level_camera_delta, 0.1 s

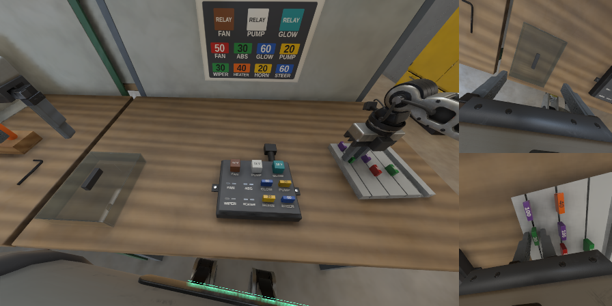R 388 380 307, 0 100 0, 100 0 3, 20. L -370 194 214, 0 100 0, 99 0 10, 110. Base. Head 9 50. Camera 417, 0 76 65, 100 0 0

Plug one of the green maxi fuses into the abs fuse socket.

R500500500500500500480 L500500500 B500500500 E500500
